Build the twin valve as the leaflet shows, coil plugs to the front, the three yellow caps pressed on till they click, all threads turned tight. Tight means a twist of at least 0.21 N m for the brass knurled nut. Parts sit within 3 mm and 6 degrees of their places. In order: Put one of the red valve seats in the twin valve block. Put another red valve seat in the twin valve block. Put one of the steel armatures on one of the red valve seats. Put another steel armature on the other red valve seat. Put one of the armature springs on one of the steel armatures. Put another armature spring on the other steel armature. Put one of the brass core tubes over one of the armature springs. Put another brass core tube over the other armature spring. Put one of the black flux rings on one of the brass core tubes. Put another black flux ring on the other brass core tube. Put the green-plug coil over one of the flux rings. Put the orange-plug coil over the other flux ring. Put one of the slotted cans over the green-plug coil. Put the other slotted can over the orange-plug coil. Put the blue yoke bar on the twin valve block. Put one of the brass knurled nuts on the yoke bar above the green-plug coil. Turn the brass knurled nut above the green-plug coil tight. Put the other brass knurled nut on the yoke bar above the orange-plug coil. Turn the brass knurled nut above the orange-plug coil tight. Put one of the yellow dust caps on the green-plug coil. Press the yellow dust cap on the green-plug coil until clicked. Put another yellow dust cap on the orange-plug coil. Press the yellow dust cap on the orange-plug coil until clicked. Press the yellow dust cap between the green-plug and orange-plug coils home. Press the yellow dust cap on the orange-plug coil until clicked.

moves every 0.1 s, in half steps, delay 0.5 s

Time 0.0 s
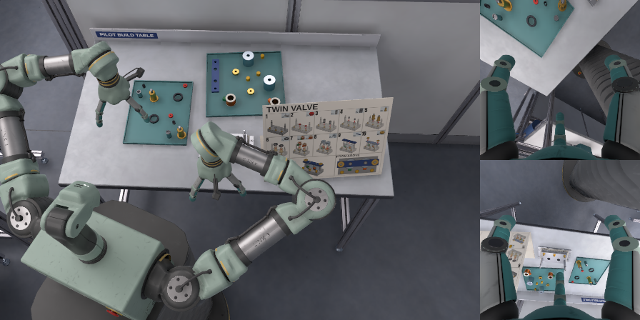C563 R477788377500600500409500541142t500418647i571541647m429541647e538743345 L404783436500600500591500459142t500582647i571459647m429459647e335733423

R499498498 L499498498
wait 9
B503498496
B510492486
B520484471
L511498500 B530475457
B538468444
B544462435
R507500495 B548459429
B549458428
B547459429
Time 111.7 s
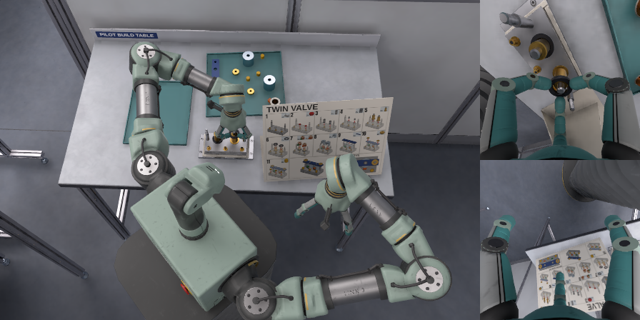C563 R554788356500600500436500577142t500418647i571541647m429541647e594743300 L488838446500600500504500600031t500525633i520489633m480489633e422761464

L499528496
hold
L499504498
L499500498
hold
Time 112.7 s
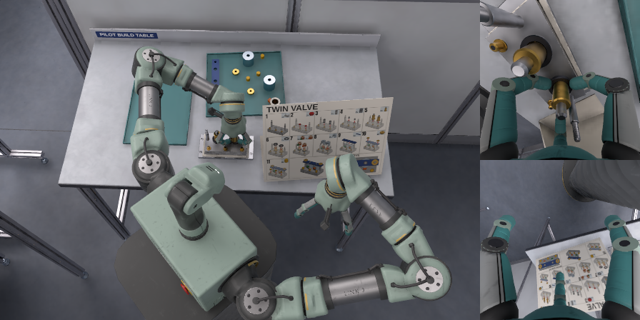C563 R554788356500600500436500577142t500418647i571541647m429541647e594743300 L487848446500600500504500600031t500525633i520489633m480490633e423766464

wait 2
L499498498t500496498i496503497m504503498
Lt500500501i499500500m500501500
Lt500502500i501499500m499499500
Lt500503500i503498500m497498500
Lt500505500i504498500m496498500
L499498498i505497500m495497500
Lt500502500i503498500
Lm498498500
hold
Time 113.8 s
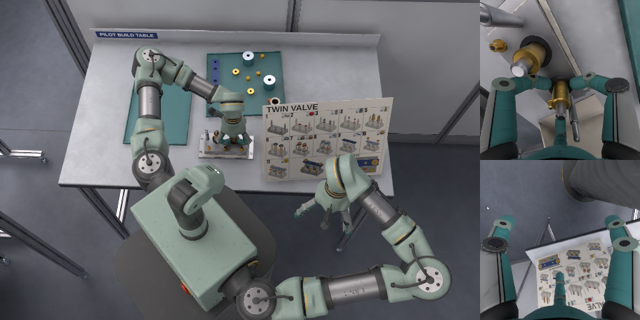C563 R554788356500600500436500577142t500418647i571541647m429541647e594743300 L487848446500600500504500600033t500526633i521489633m479489633e423766464

hold
L499490498t500499500
L499478498
L499456498
L499432496
L499412496
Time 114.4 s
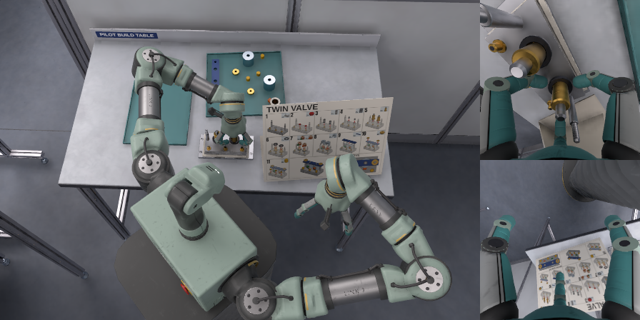C563 R554788356500600500436500577142t500418647i571541647m429541647e594743300 L487848446500600500504500600043t500530633i526486633m474486633e423766464

L499396496
L501396497
L499410496
L499434496501500502500
L499460496
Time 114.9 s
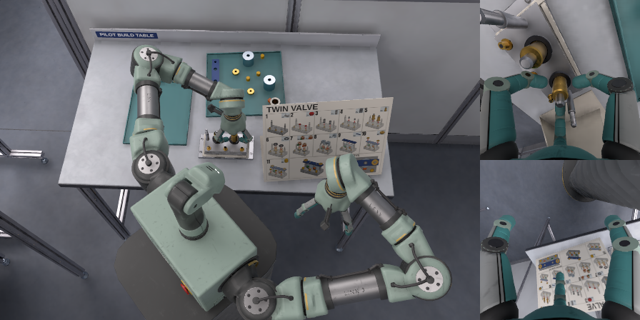C563 R554788356500600500436500577142t500418647i571541647m429541647e594743300 L487840446500600500504500600043t500529633i526486633m474486633e422763464

hold
hold
hold
hold
Lt500501500
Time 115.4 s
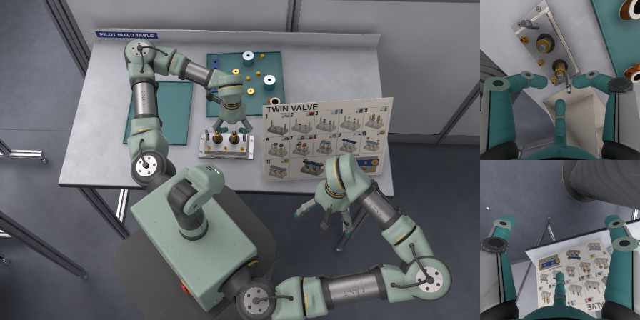C563 R554788356500600500436500577142t500418647i571541647m429541647e594743300 L487825446500600501504499600043t500529633i526486633m474486633e420756463

Lt500506505i505497505m495496505
Lt500522513i519489513m481488513
Lt500535514i531482514m469482514
Lt500542508i535479509m465480509
hold
Lt500518498i516490498m484491498
Li507496498
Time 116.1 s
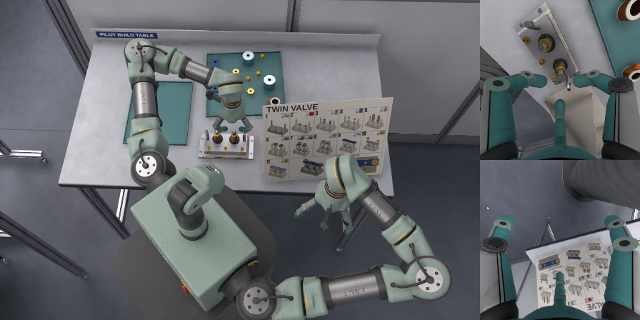C563 R554788356500600500436500577142t500418647i571541647m429541647e594743300 L487824446500600501504499600050t500533636i528484636m472484636e420756463

hold
hold
hold
L500488504t500494500i496502500m504502500
L497482514500498500500t500487500i490506500m511506500
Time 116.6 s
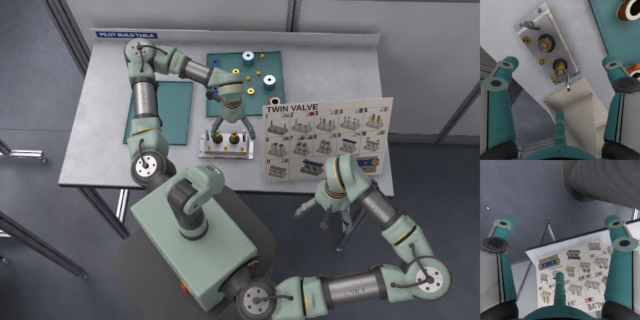C563 R554788356500600500436500577142t500418647i571541647m429541647e594743300 L487824446500600501504499600142t500581647i569460647m431460647e420756463

L495484541500494500500t500488500i490506500m511506500
L492494566500488500500t500490500i491506500m510506500
L489508595500480500500t500494500i491506500m510506500e481502497
L486518616500472500500t500495500i490506500m510506500
L484524631500466500500t500495500i490505500m510506500
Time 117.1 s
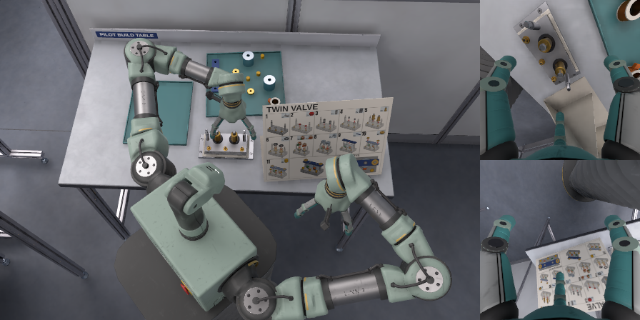C563 R554788356500600500436500577142t500418647i571541647m429541647e594743300 L487824447500600501504499600136t500576647i566462647m434462647e420755463

L484528638500464500500t500494500i490505500m510506500
L482534637500462500500t500492500i490506500m510506500
L484540631502464499500t500492500i490506500m510506500
L485548618502468499500t500491500i490506500m510506500
L488558600502474499500t500491500i490506500m510506500
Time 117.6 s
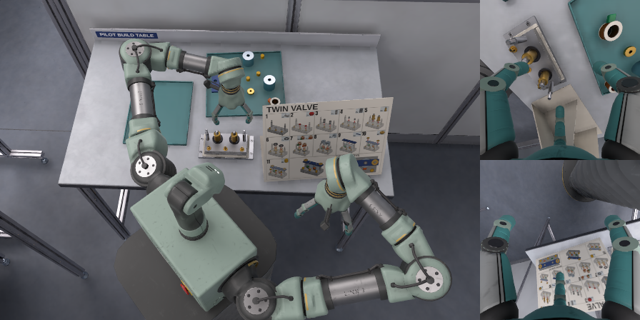C563 R554788356500600500436500577142t500418647i571541647m429541647e594743300 L486825464500600500491500600103t500563647i551471647m451471647e416756462

L490564571502482499500t500491500i495503500m504502500
L494564543502488499500t500489500i495503500m505503500
L496554521t500488500i496502500
L499542507t500499499i496502499m504502499
Lt500495498i490506497m509505497
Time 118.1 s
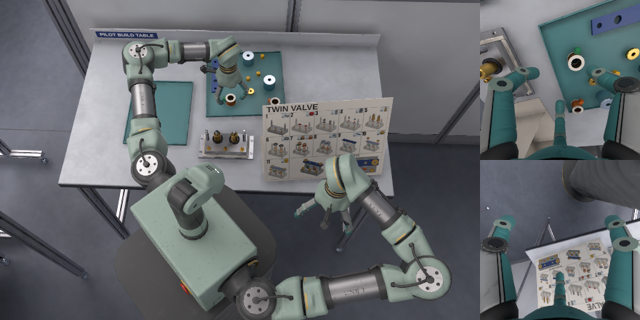C563 R554788356500600500436500577142t500418647i571541647m429541647e594743300 L483832486500600499471501596075t500552647i537478647m464479647e417759463

L499512498t500498500i498501500m502501500
Lt500491499i493504498m507504498
Lt500499501i504497501m495497501
Lt500499501
Lt500501501
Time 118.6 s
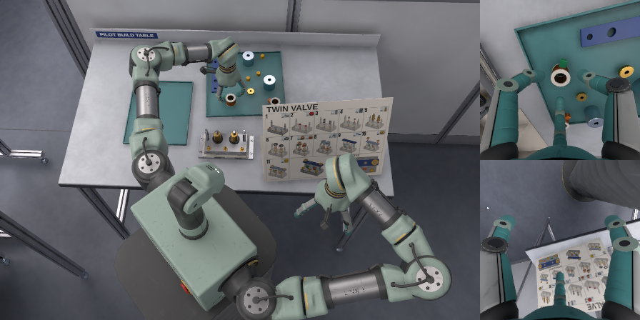C563 R554788356500600500436500577142t500418647i571541647m429541647e594743300 L482843494500600500464500593057t500540646i530483646m470483646e421764464

Lm498499501
hold
hold
L500494496
hold
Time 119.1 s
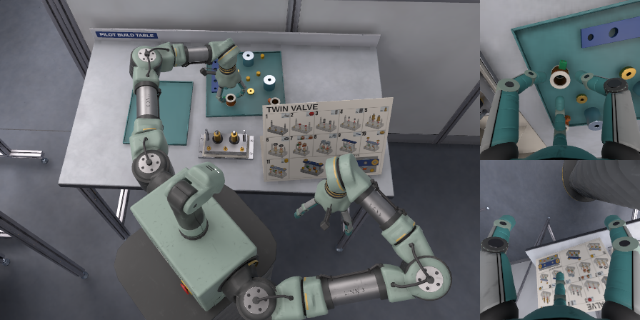C563 R554788356500600500436500577142t500418647i571541647m429541647e594743300 L482844494500600500464500593053t500535647i529483646m470483646e421765464

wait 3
L503506497
L507516495500498500500
L507528497
L505534496
L503532497
L501526497
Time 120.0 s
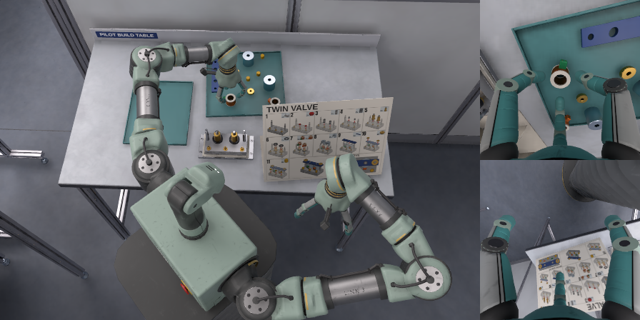C563 R554788356500600500436500577142t500418647i571541647m429541647e594743300 L482844494500600500464500593054t500535647i530482646m470483647e421765464

L501514497
L499506496
hold
L499498496
hold
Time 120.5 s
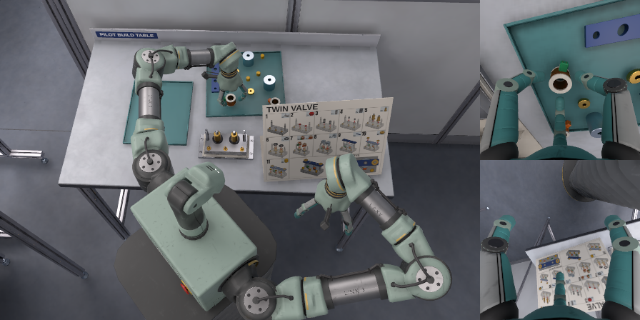C563 R554788356500600500436500577142t500418647i571541647m429541647e594743300 L483850494500600500464500593054t500535647i530482646m470483647e423768464

hold
Lt500495500i497503500m504502500
hold
Lt500495500i496502500m504503500
Lt500495500i496502500m504503500
Lt500495500i496502500m504502500
Lt500495500i496502500m504502500
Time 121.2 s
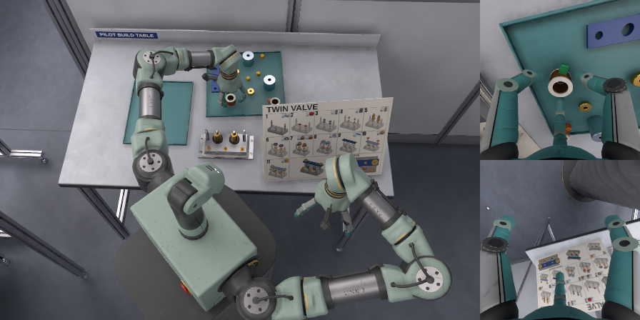C563 R554788356500600500436500577142t500418647i571541647m429541647e594743300 L483852494500600500464500593052t500534647i529483646m471483647e423768464

Lt500495500i496502500m504502500
Lt500497500i496502500m504502500
Li500501500m501501500
Lt500493497i493505497m508504497
Lt500488495i486508494m514508493
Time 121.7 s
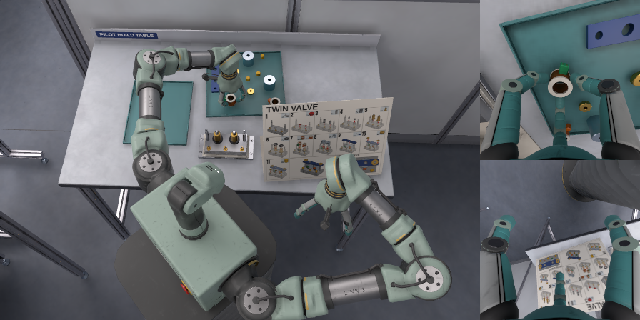C563 R554788356500600500436500577142t500418647i571541647m429541647e594743300 L483852494500600500464500593037t500526647i524486646m477487647e423768464

Lt500485493i482511491m518511490
L499488498m517511491
L500472496
L499452492500510500500e499472503
L498436484500528500500
L494430474500554500500
